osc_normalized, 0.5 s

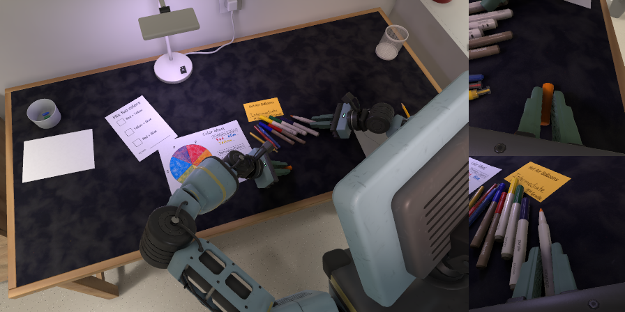R 670 -89 15, 51 65 -56, 78 -62 0, 13. L 539 74 15, 0 -82 -57, -100 0 1, 13. Camera 166 378 970, 43 -16 -89, -31 -95 2

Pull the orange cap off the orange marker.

[-0.002, -0.001, 0.011, 0.004, -0.006, -0.002, 0.56, -0.001, 0.005, 0.012, -0.001, -0.003, 0.002, 0.52]
